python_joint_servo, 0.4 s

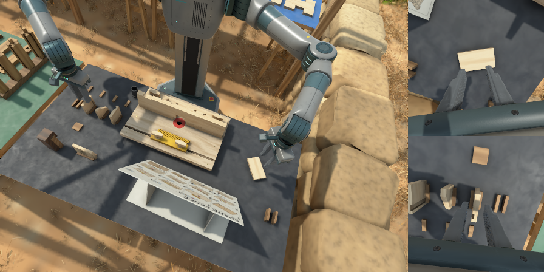R joints 97 59 -103 104 -88 82 -126, 582 -379 893, 0 0 -100, -17 -99 0, 32. L joints 99 49 -103 70 -82 86 -47, 704 453 930, 0 0 -100, -93 -38 0, 40. Torso joints 658. Base. Camera 1116 159 1748, -49 3 -87, -18 98 13
right.servo_j([1.697, 1.029, -1.799, 1.815, -1.537, 1.438, -2.194])
right.gripper.move(0.032)
left.servo_j([1.720, 0.849, -1.797, 1.221, -1.439, 1.499, -0.826])
left.gripper.move(0.040)
torso.move(0.658)
base.move(0.000, 0.000, 0.000)

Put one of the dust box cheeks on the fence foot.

right.servo_j([1.641, 1.025, -1.810, 1.808, -1.579, 1.386, -2.191])
